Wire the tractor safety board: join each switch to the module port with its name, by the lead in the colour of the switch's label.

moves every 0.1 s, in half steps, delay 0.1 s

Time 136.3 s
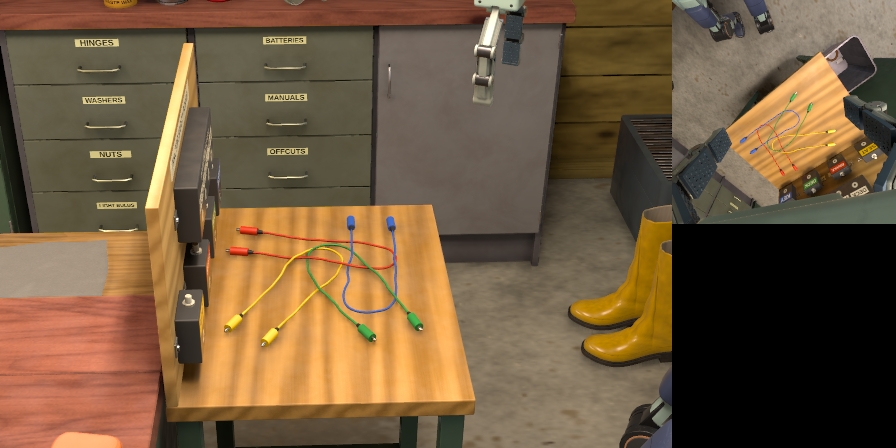C531 R557652594501600500462500407138e644586600

hold
B504501500
B516502500
B531504500
B544505500
B553506500
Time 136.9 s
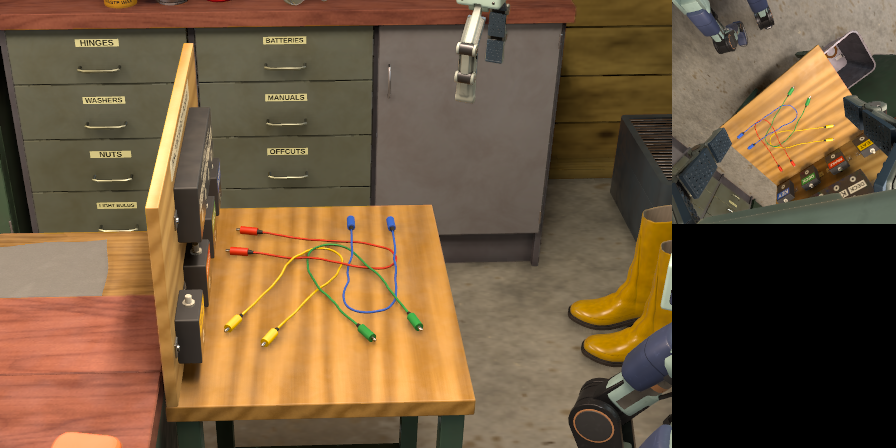C531 R549651596500600500462500407138e638586601

B557507499
B555507499
B550506500
B541505500
B526503500
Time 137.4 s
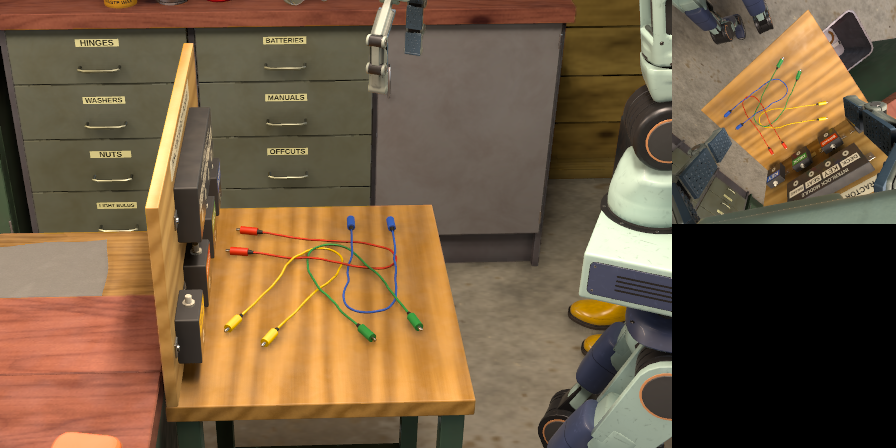C531 R520652604501600500462500407138e610586609

B511502500
hold
hold
hold
hold
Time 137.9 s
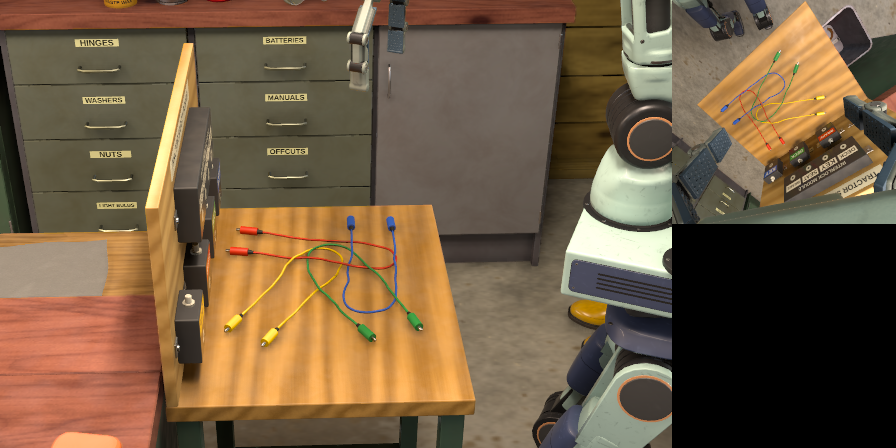C531 R516651605501600500462500407138e603586611

hold
hold
R500502500
R500510500e500510500
R500522500e500524500
R500536500e500536500
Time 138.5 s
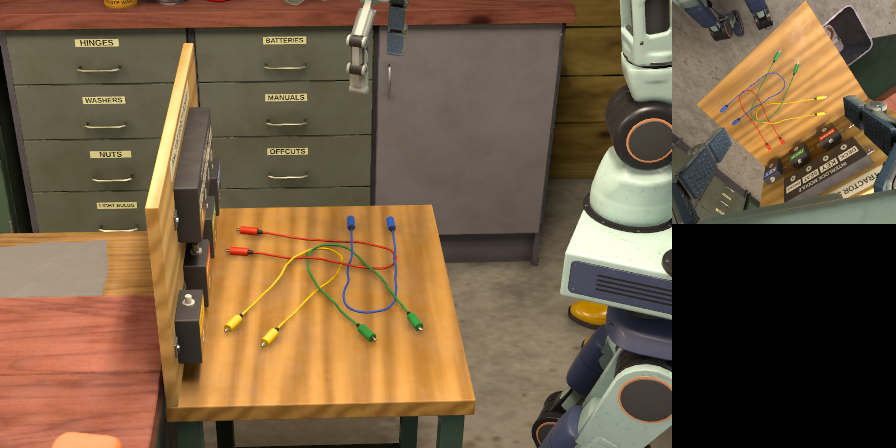C531 R516653605501600500462500407138e603586611

R500544500e500540500
R500550500e500542500
R500550500e500542500
R500544500e500542500
R500540500e500540500
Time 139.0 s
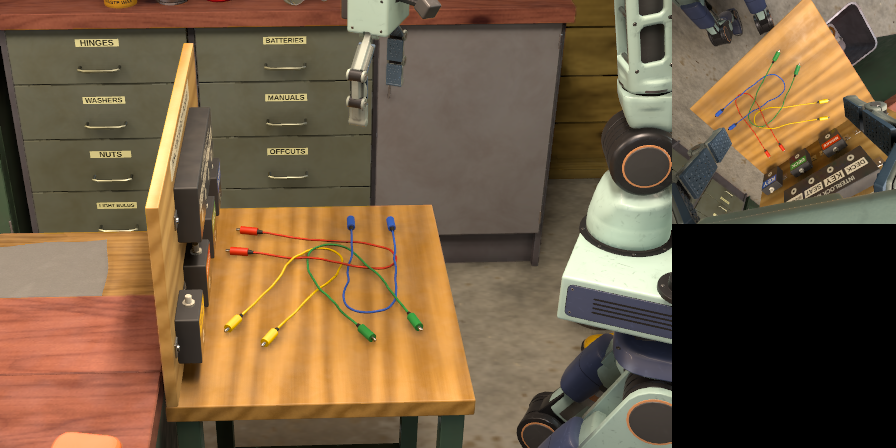C531 R516666605501600500462500407138e603597611

R500542500e500540500
R500538500e500540500
R500538500e500540500
R500540500e500540500
R500540500e500542500
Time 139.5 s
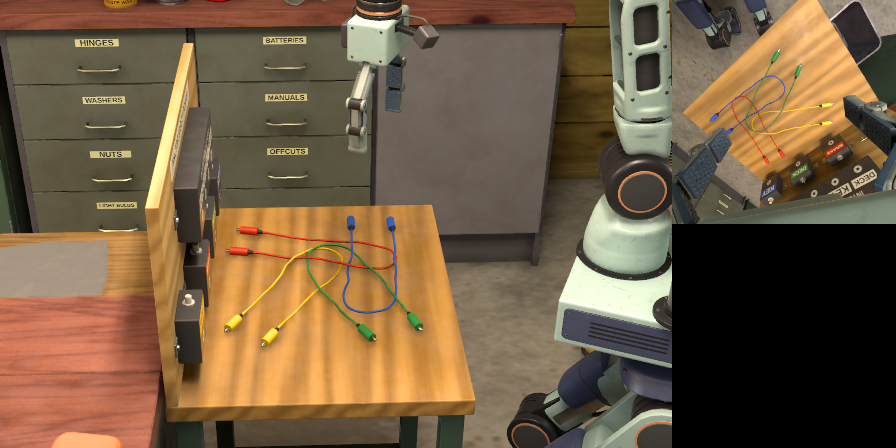C531 R516677605501600500462500407138e603608611

R500540500e500542500
R500542500e500542500
R500540500e500540500
R500538500e500540500
R500536500e500542500
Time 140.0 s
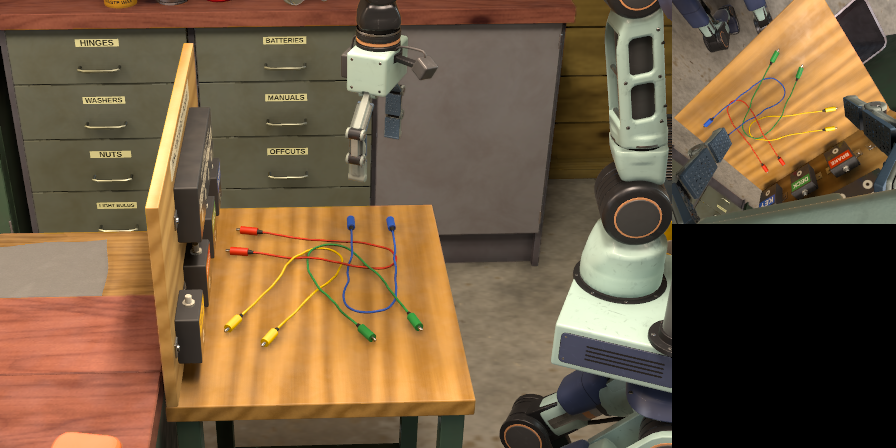C531 R516687605501600500462500407138e603619611

R500528500e500540500
R500514500e500524500
hold
hold
hold
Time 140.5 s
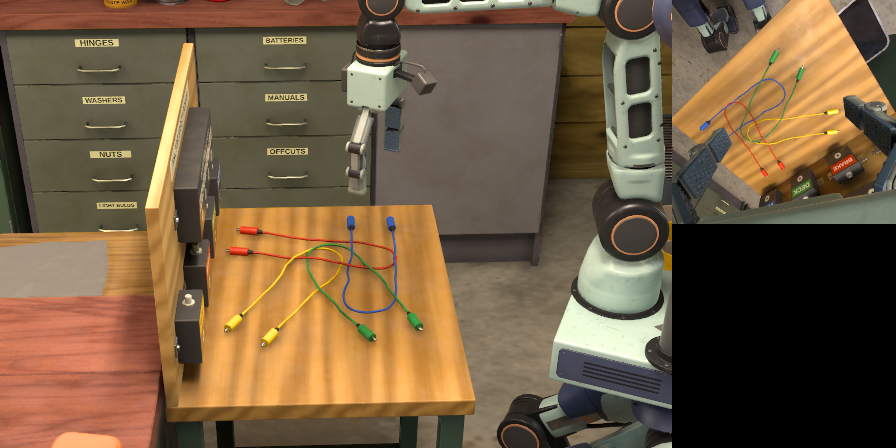C531 R516692605501600500462500407138e603627611

hold
hold
R482518500501486504460
R461538501503470511460
R444552501504458515460
R436560501504450517460
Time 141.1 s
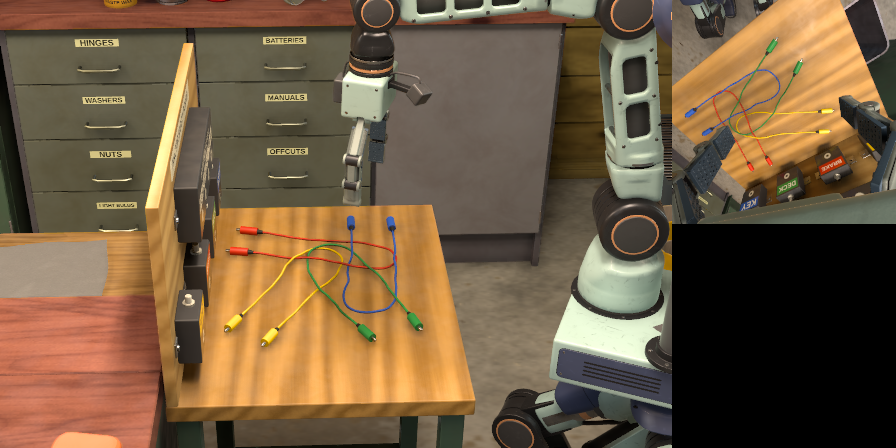C531 R510698605496600501476500403125e602627611

R431564504502448519460
R429564503499448520460
R431562504497448522460
R431562506497446522460
R429564505495446519464
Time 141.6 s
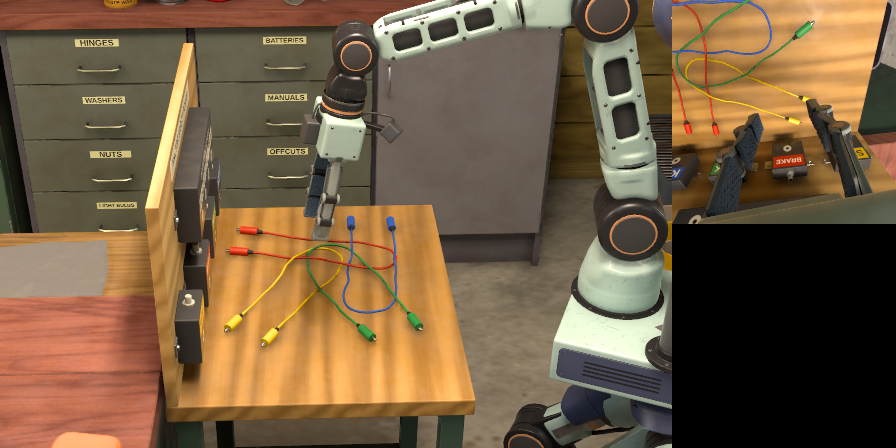C531 R492715606479598495525500403054e594629613

R429566503491446518500
R431566504489448518500
R433566506488448518500
R434566502486446517500
R438564499486446515500
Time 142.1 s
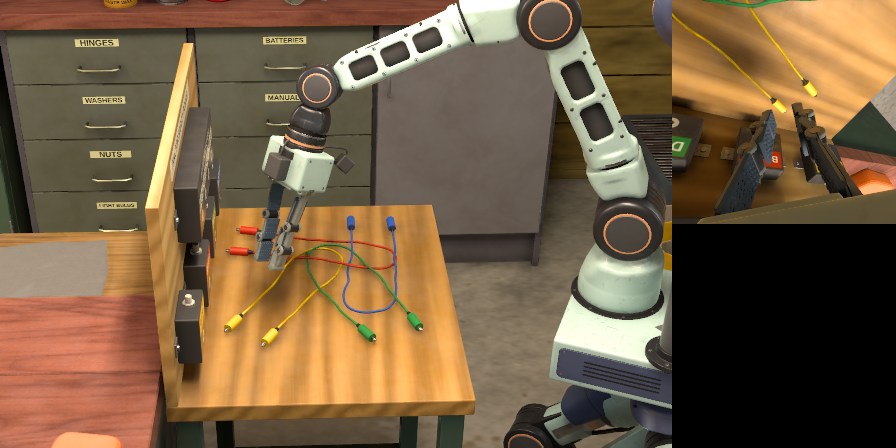C531 R475731607472593476565499424025e577635621

R451558496487454513500
R465548493487462509500
R483526496492480506500
R494508499497494503500
hold
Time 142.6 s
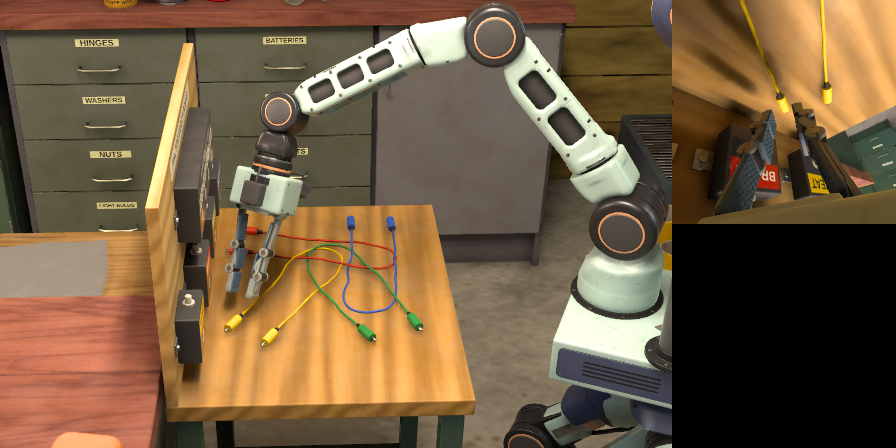C531 R464745606477587456588500453025e561649635

hold
R493526496488498505500
R488548491479496511500
R488550489484498508500
R490534483
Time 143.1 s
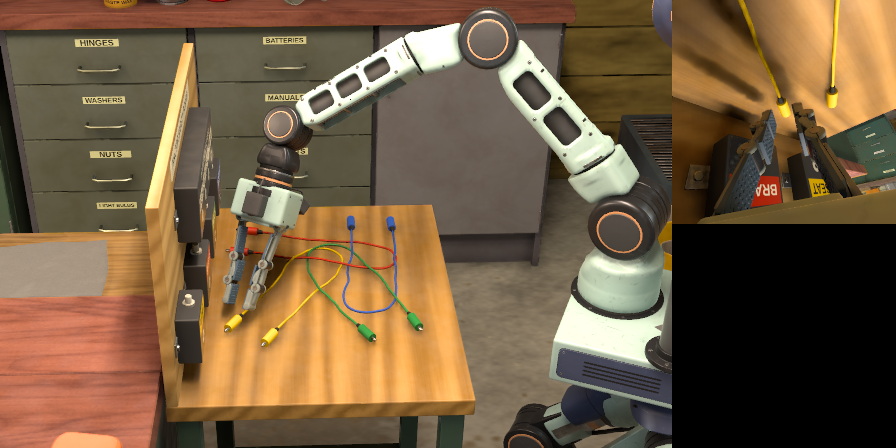C531 R463751605474581448589500455025e560652640

R491526479498500501500
R489522485
R496512493
R497508495
hold
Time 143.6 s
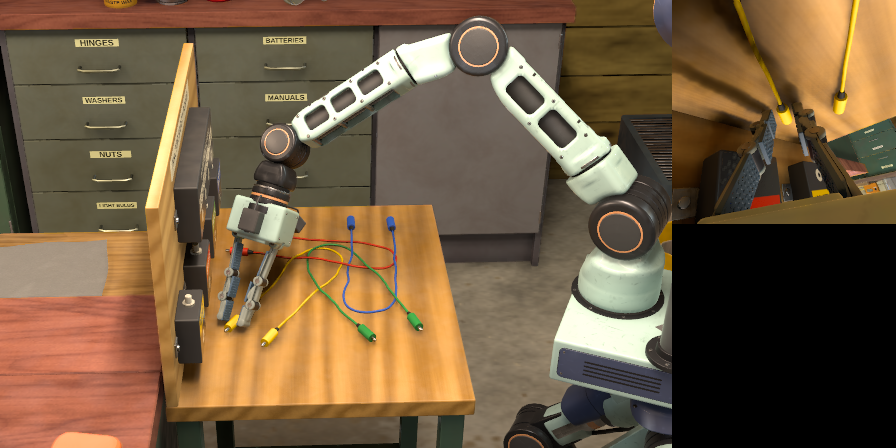C531 R461756601473580446589500455025e556656642

hold
R499506498502500500475
R500504500
hold
hold
hold
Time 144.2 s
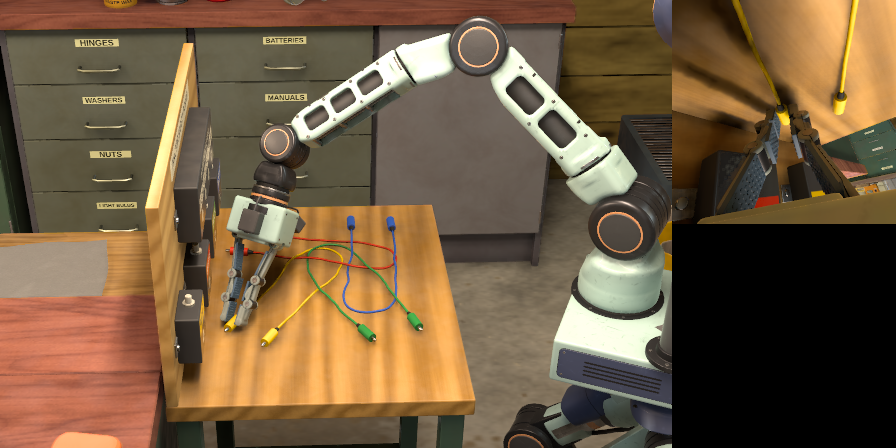C531 R461756601473580447589500455014e556656642

hold
hold
R505474503500506500500
R513448499500514500500
R520436476500530500500
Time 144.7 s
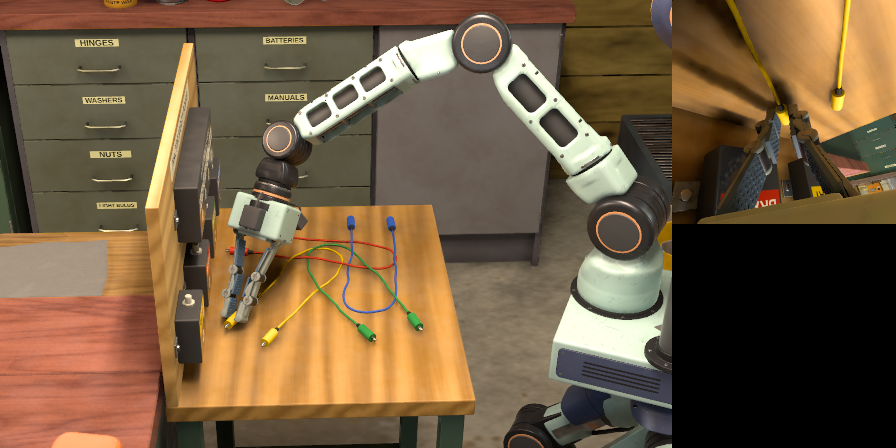C531 R461752602471580447588500452013e558655641

R524446450500548500500
R528458435500556500500
R525470432500556498500
R518480434500552498500
R513484437500546500500
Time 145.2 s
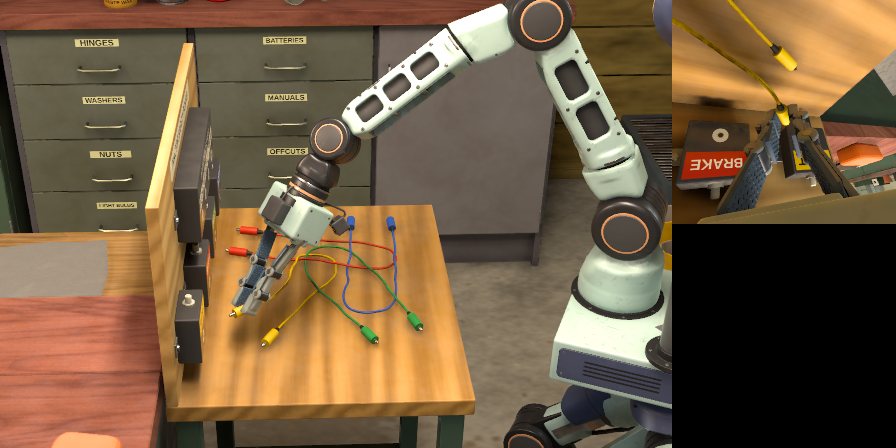C531 R467741589452580463562501421013e574638624

R509488445498542500500e529484425
R504492451498538500500e519494429
R500498457498534500500e514500427
R498498456498534500500e511504422
R491504461500536500500e504512415
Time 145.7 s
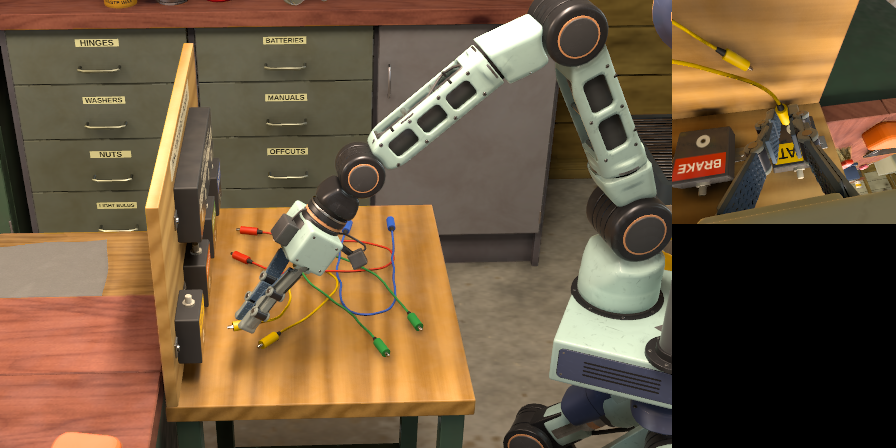C531 R469738575442580483528500404013e581634603

R481510467500536500500
R482508479500524500500
hold
hold
hold
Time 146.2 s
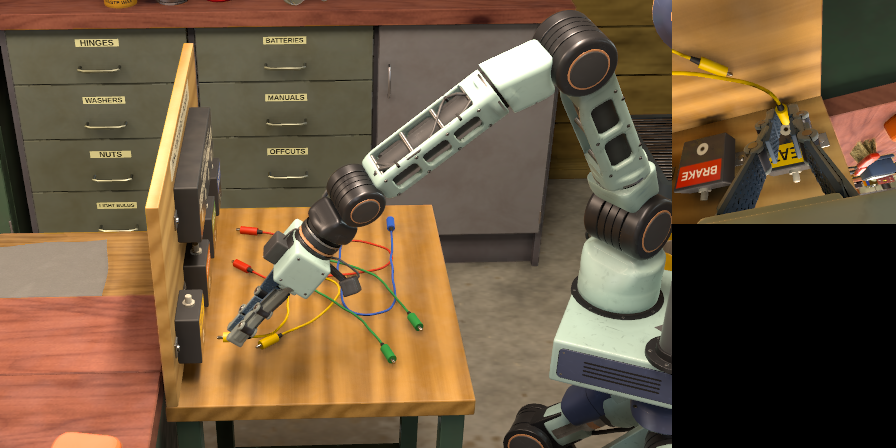C531 R466739569440580498505501400013e581637587

hold
hold
R489500503
R477500509
R476502506
R481502502
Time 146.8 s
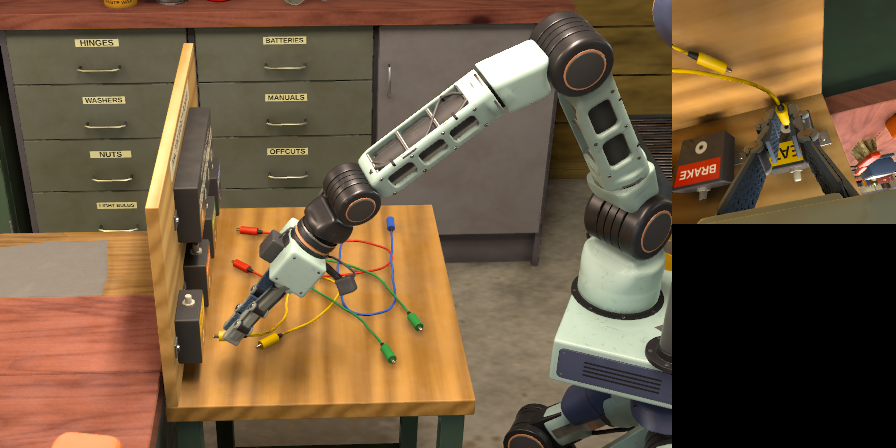C531 R463739570440580498505500400013e579638587

R486500499
R488498499
R490500500
R488500499500500502500
hold
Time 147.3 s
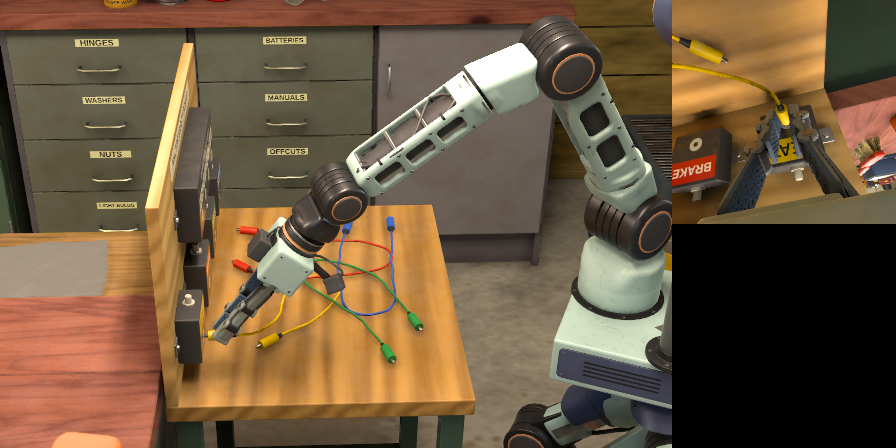C531 R460740570441580498505501400013e576639588

hold
hold
R490500498
R486500497
R482500498
R484500498
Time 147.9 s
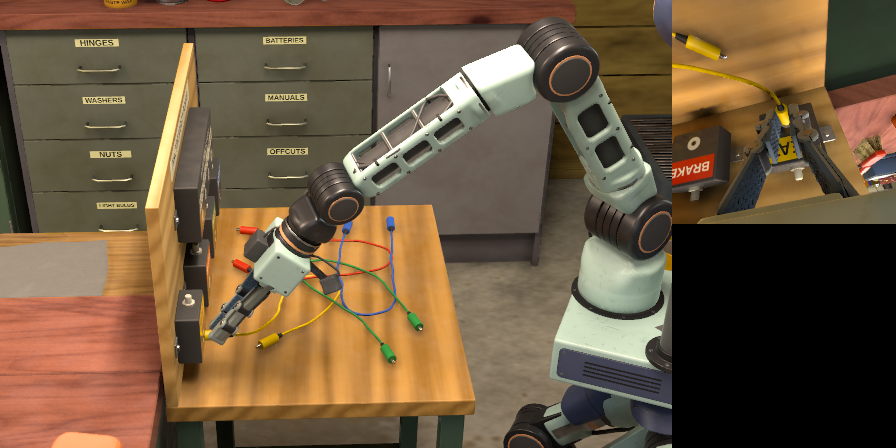C531 R458740570440580498505501400013e575640587

R486500499499500504500
hold
hold
R494500499
R500500498500500502500
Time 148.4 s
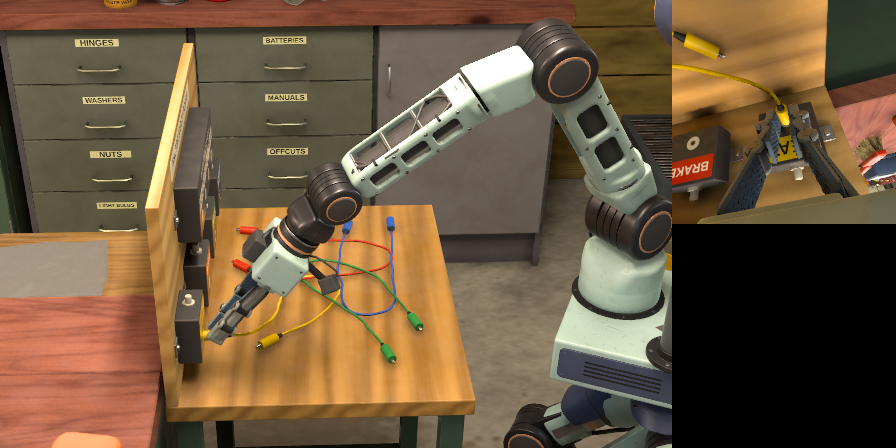C531 R458740570441580498504501400013e574640587

R502500499
hold
hold
R500498498500498498516
hold
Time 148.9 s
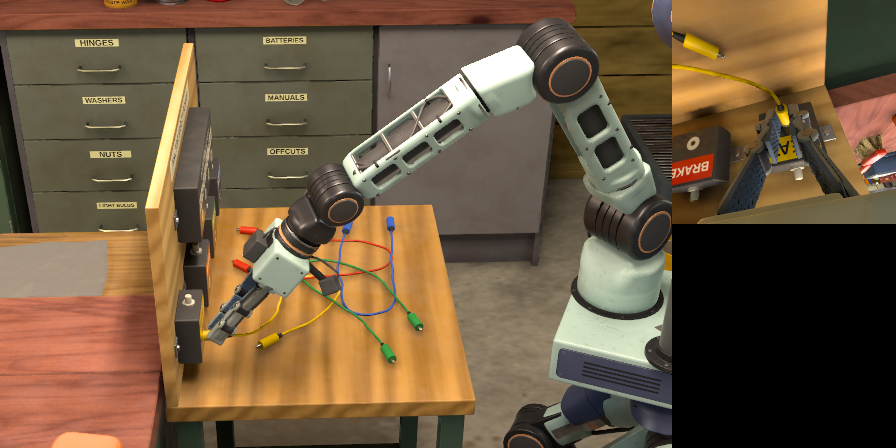C531 R458740570440580498504500400013e575640587

R500500500498500500500
hold
hold
hold
R510486502
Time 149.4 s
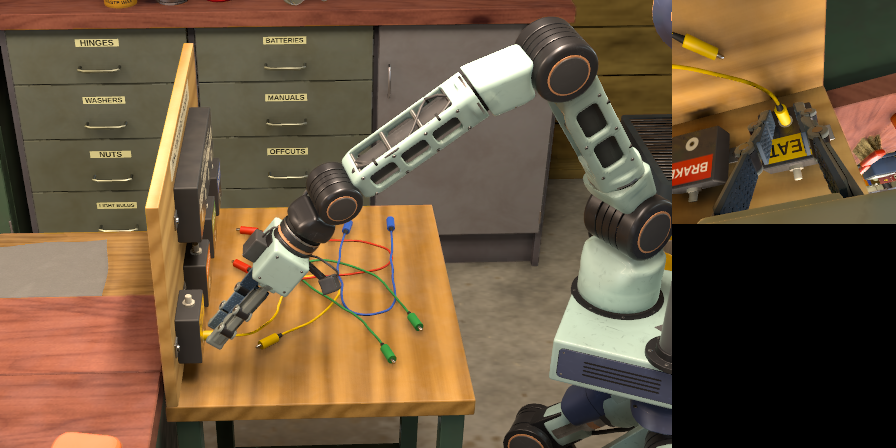C531 R458740570440580497505500400030e575640588

R527464507500502500500
R538454532500510498500
R535468568501522496500
R526488597499532494500
R518502605499534494500
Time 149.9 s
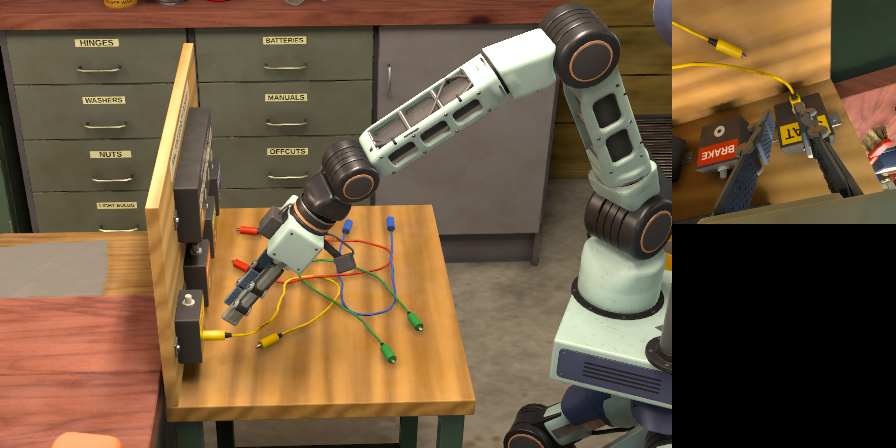C531 R465732577441581502496500400030e583635590

R511510610499532494500
R508516611499532494500
R506520612499532494500
R502522612499532496500
R498526611499532496500
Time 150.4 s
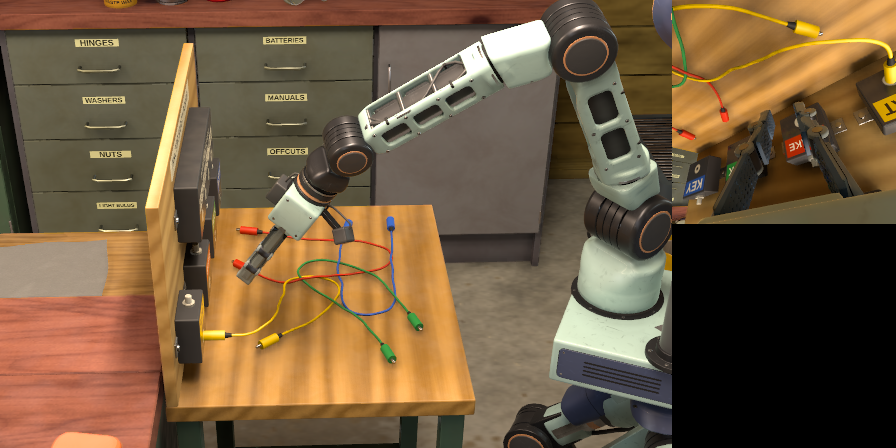C531 R469735607449584518466500406030e582635593

R496530608499532496500
R494534593499528496500
R490534576499524498500
R491526547499516498500
R497514522
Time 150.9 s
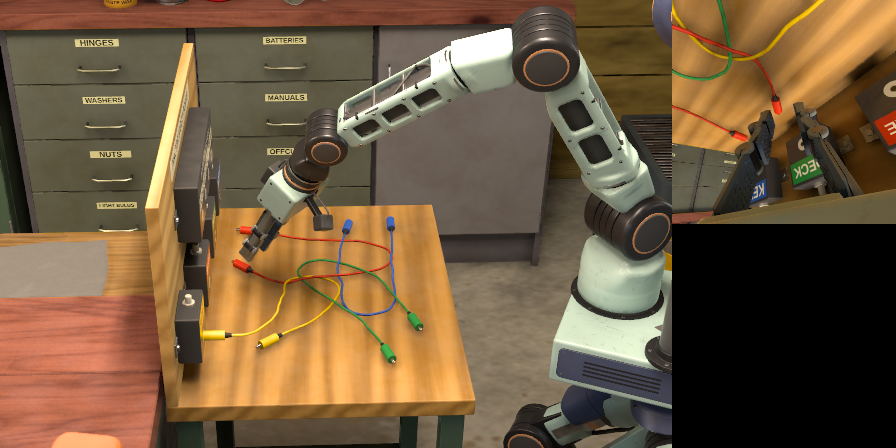C531 R467743633459586529442500418030e571640595

hold
hold
hold
hold
R488522505500506500500
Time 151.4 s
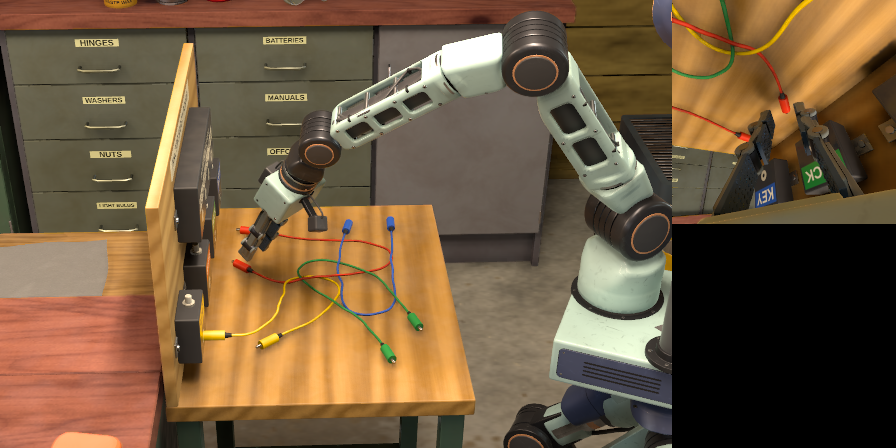C531 R467745636460587530440500420030e569641596

R479542511500512500500
R478546513
R485534513
R487526513
R487524511
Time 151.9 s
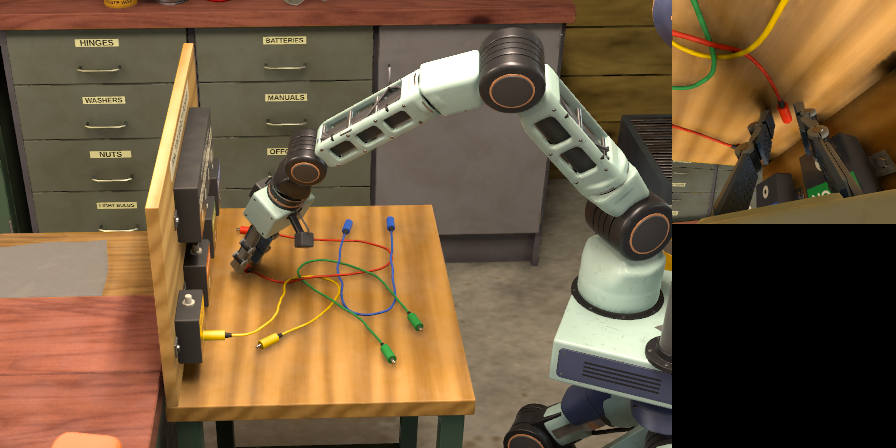C531 R463754639462587532435500424030e562647594

R492514506
R496508501
hold
hold
R498504500500500502470
R500502500
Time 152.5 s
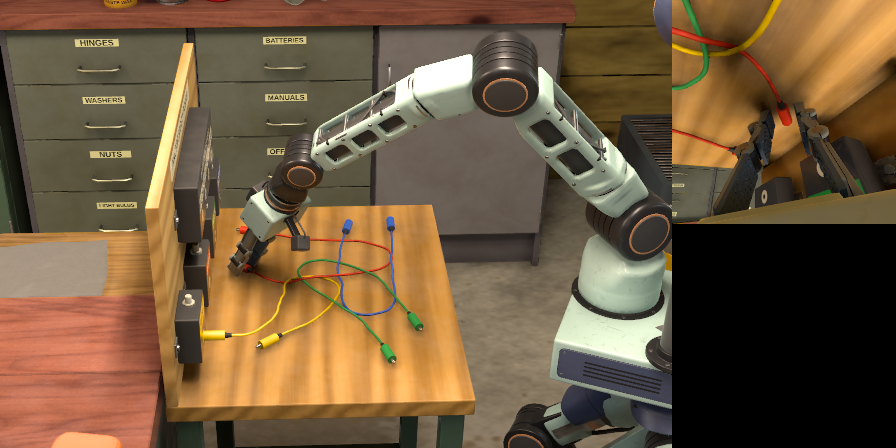C531 R462755640462587532435500424030e559648595

hold
R499500498500500500500
hold
hold
hold
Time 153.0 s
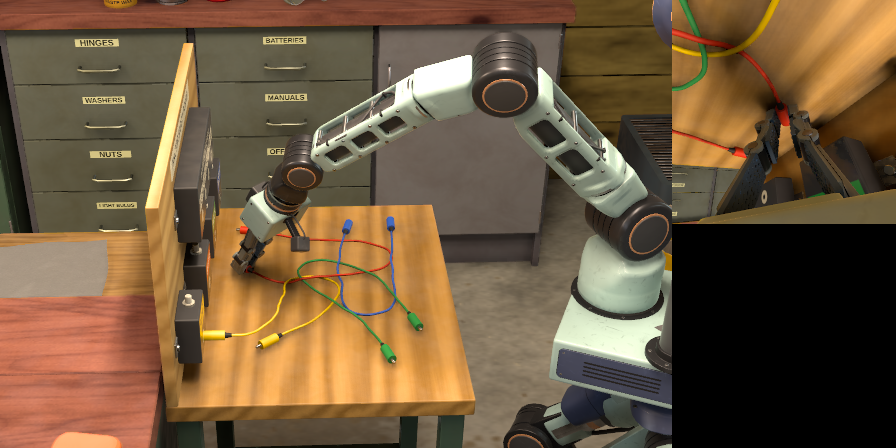C531 R462755640462586533435500424014e559648595

hold
R511470490500496500500
R525442475500488500500
R541434450500474500500
R546444429500462500500
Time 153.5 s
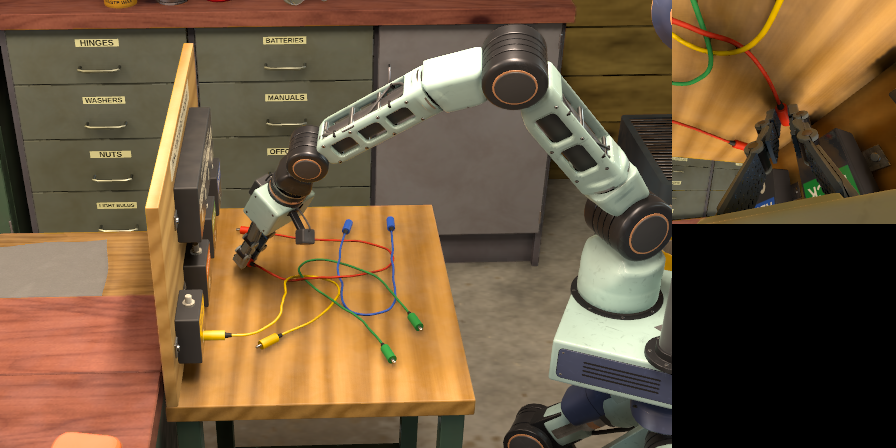C531 R463751638461586532437500422013e565644595

R539456417500454498500
R524468411500450498500
R500480407500446498500
R478488412500446500500
R460500435500456500500
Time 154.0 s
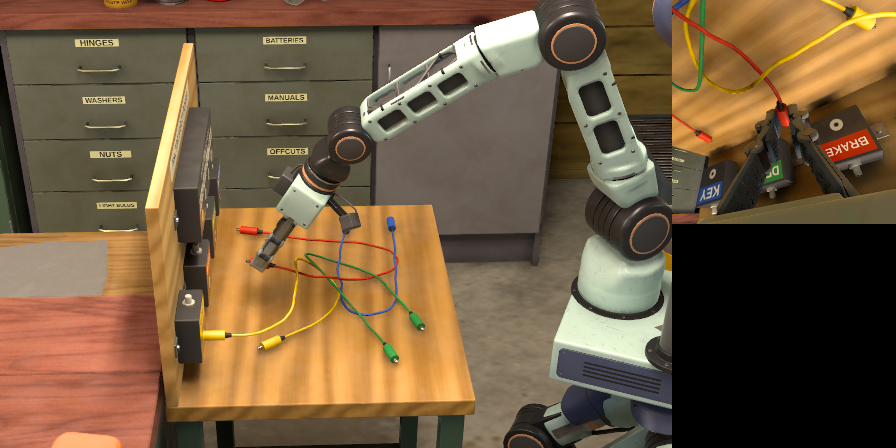C531 R471738615451586512477501403013e581634602

R455508458498466500500
R470508478498480500500
hold
hold
R500500502
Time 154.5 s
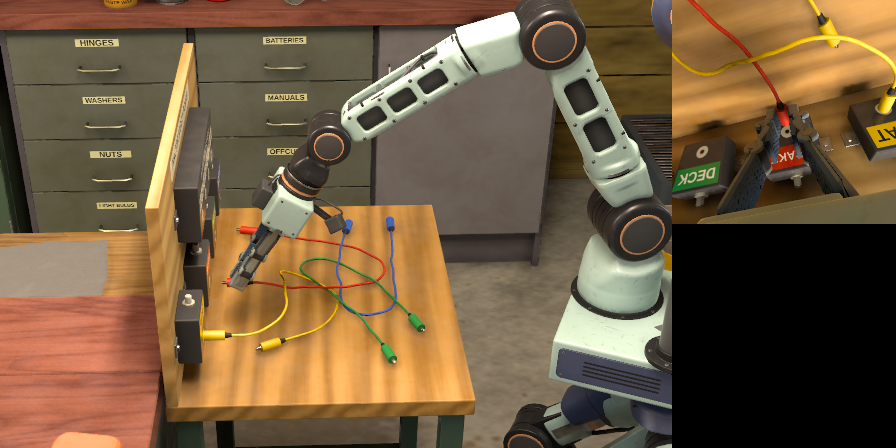C531 R463739604450587498504500400013e576636606

R500502502
hold
hold
R502502500
hold
hold
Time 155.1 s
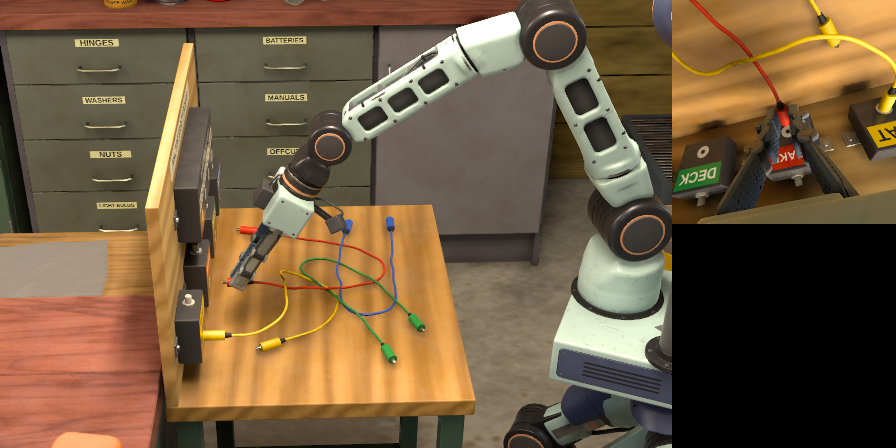C531 R464739604450587498503500400013e576636606

hold
R488500505
R478502507
R476502505
R482500500
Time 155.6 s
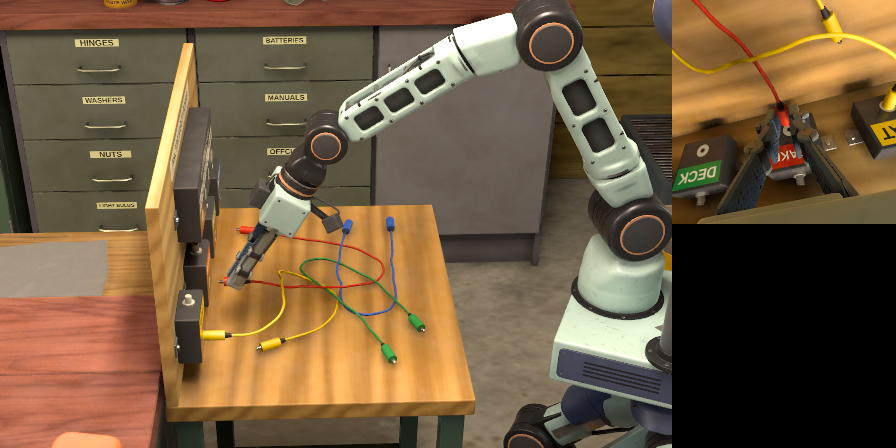C531 R462739605450587499503500400013e574637606

R486498499
R488502499
R485500501
R482498500
R479500501
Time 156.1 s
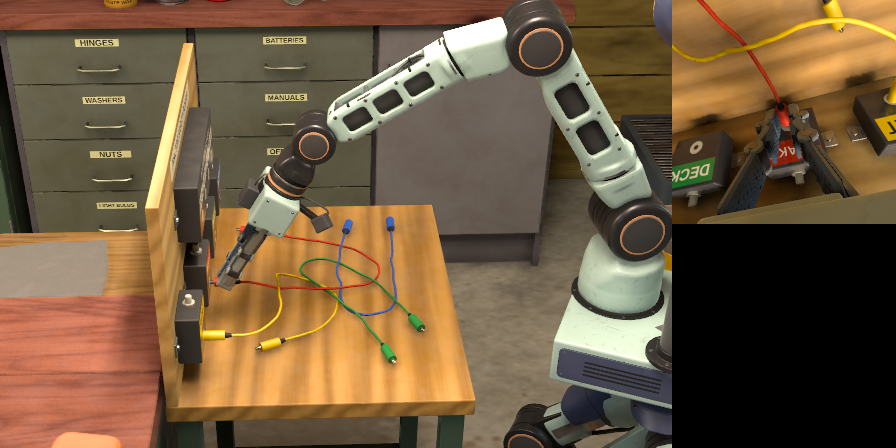C531 R458740605451587498504500400013e571639606

R479500501501500504500
hold
hold
R493500502
R500500502500500502500
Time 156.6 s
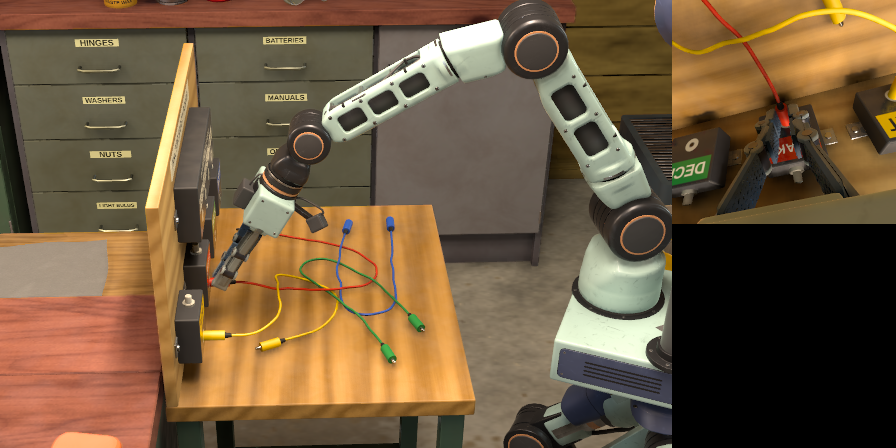C531 R456740605451587498504500400013e569639606

R501500502
hold
hold
R501500502500502500517
hold
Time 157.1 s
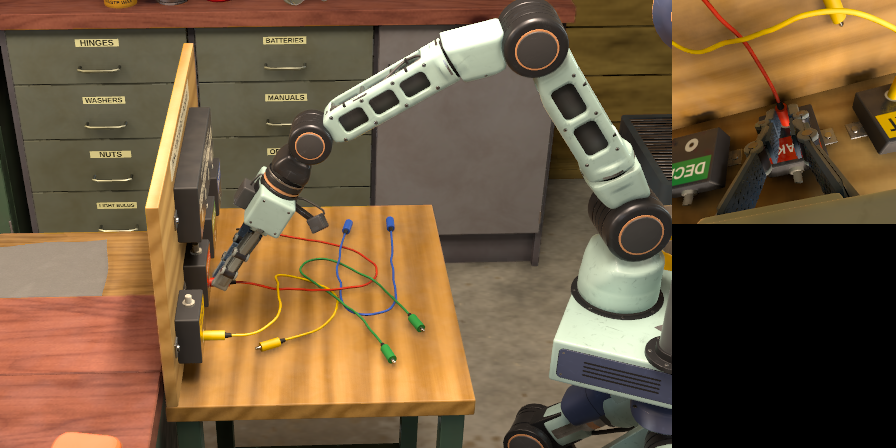C531 R456740605450587498504500400013e570639607

R500500500
hold
hold
hold
R508486500500498500500
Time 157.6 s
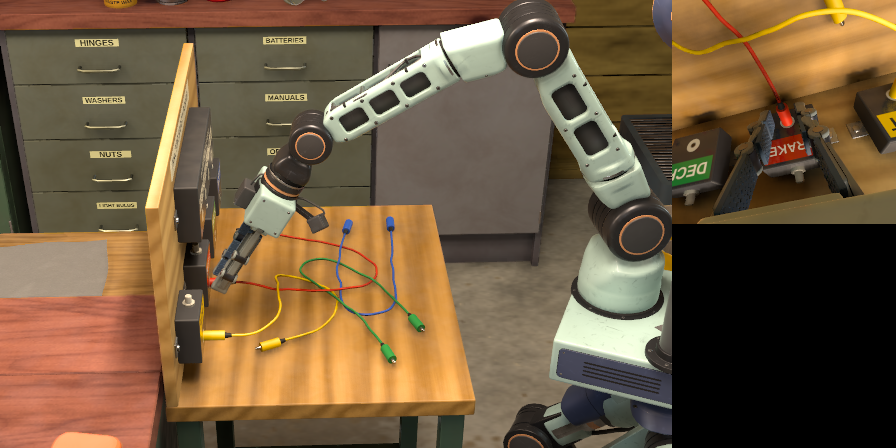C531 R456740605450587498503500400030e570639606

R527462500500496500500
R549452504500484500500e554470513
R568466506500464498500
R578482511500450498500
R582494512500444500500
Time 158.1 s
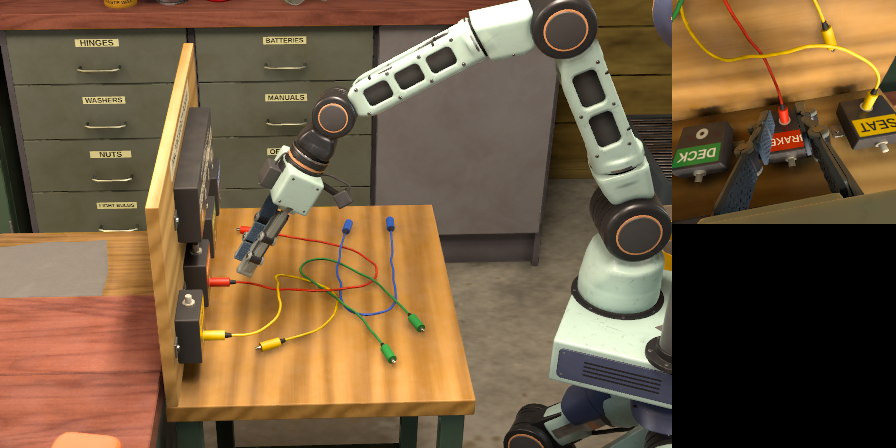C531 R466732606451587492517500402030e580634610

R584502508500442500500
R587506507500442498500
R583510506500444498500
R583512506500442498500
R583514506500442498500
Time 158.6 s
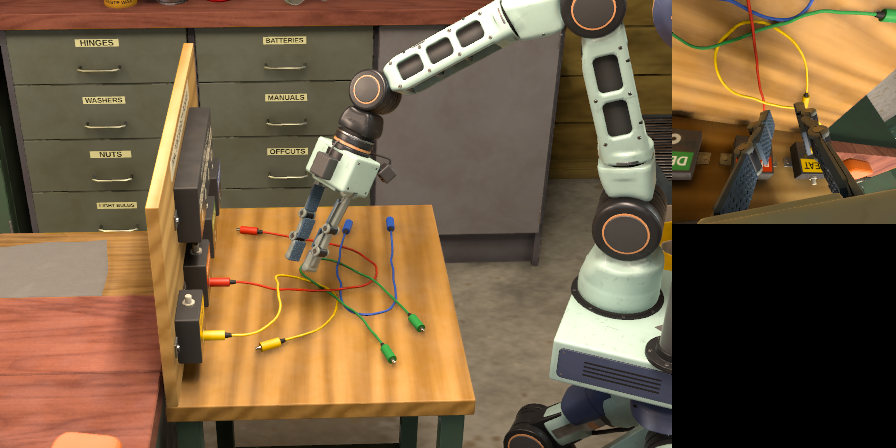C531 R491732608463587466568501427030e593629618

R581516505500444498500
R581518505500442498500
R577520504500444498500
R575522504500444498500
R576524502500442498500
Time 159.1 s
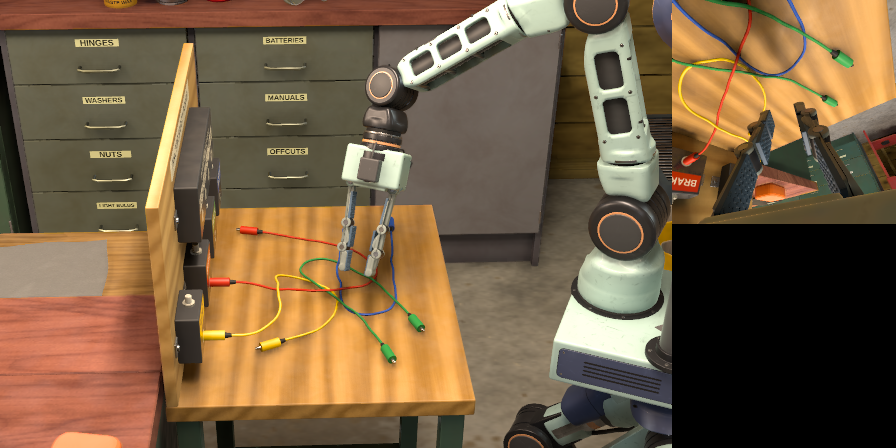C531 R513736609485587453596501471030e595629621

R570524499500442498500
R564526497500442498500
R552526496500446498500
R537524492500454498500
R518518492500468498500
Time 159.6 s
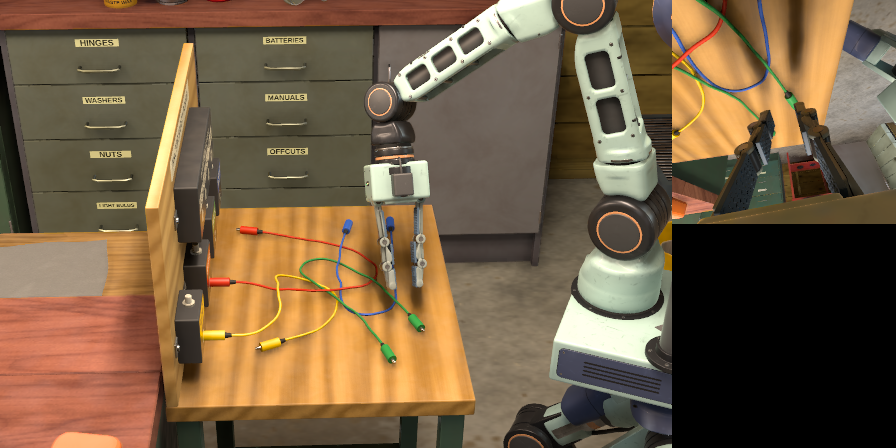C531 R530743609511587451597501523030e591630624

hold
hold
hold
R500500500
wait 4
R504522483500488500500
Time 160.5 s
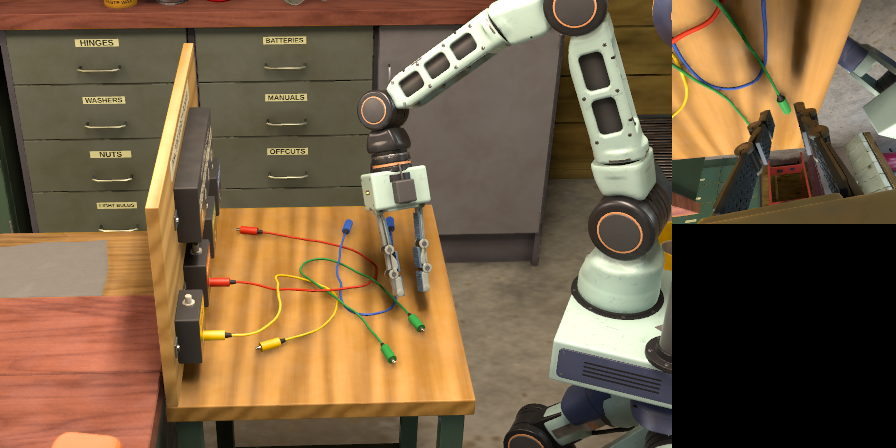C531 R531745608516587453595500532030e589631625

R506544468500480500500
R507546471500486500500
R507534481
R506526483
R504522483
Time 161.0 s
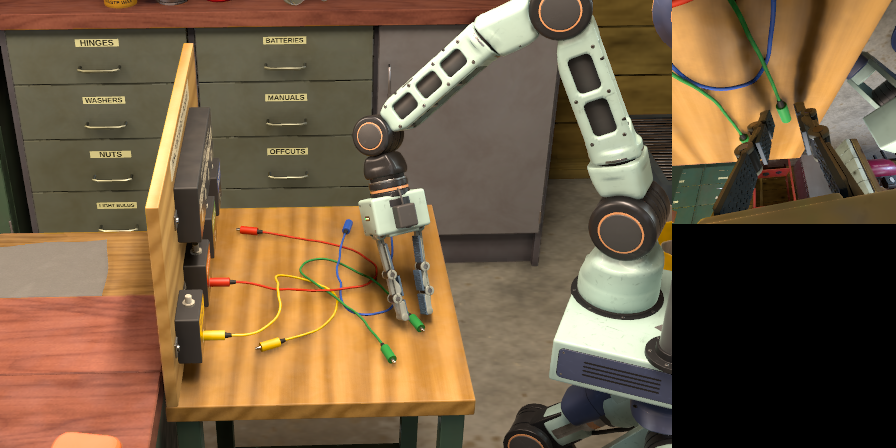C531 R533753602521587454591500541030e583634626

R502514490
hold
R502510492
hold
R502510492500500502490
R501506496500500502490
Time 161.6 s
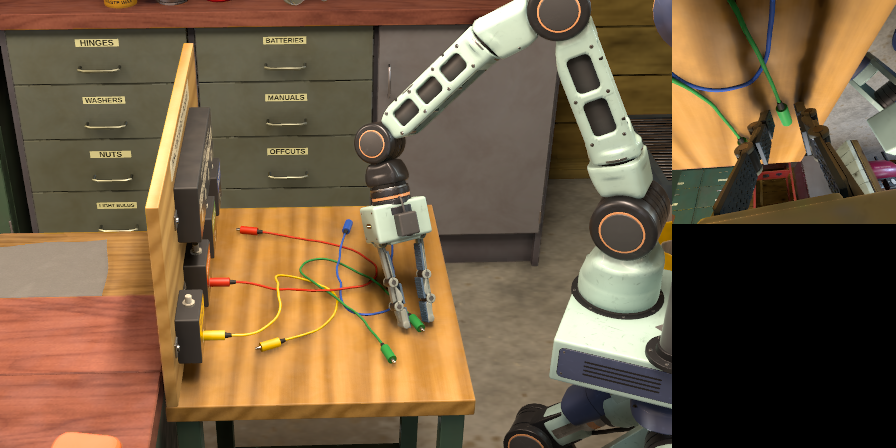C531 R533755601521587455591500541030e582634626

R500502498498500500490
R498502500498500500475
hold
hold
hold
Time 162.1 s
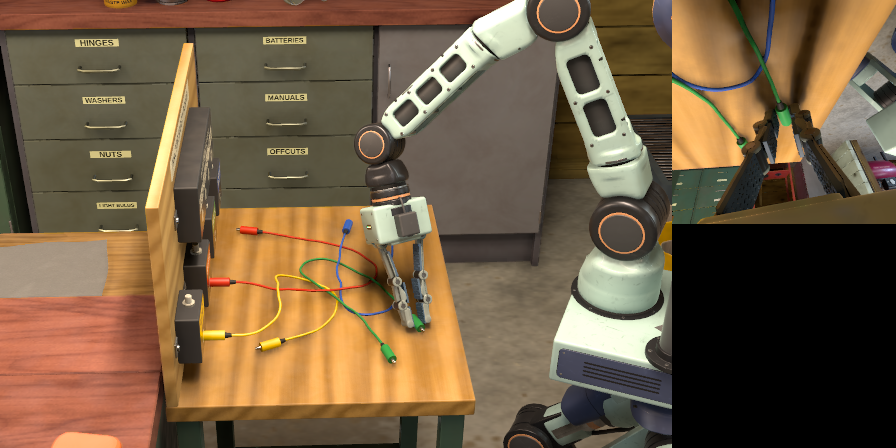C531 R533755601521587455591499542015e582634626

hold
hold
R489474510500506500500
R479450520500516500500
R463448532500534500500
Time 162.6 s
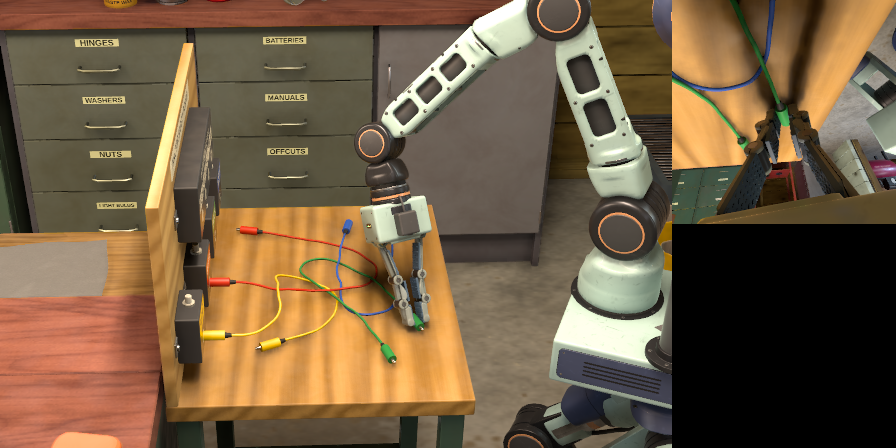C531 R532753602520587455592500540013e583633626

R447462541500550500500
R433470546498556500500
R429476547500558502500
R427480546500558502500
R428482544500558502500
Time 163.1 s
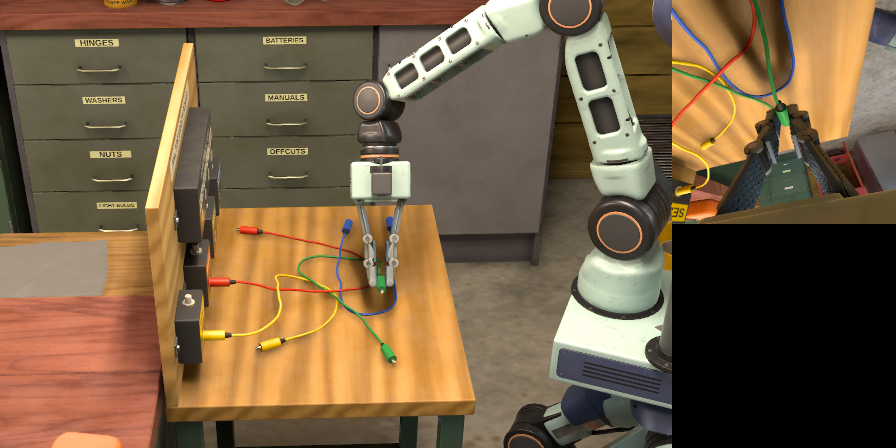C531 R517743612499587450600500497013e588632626

R428486544500556500500
R426488544500556500500
R424488543500558502500
R424490541501558502500
R425492539501558502500
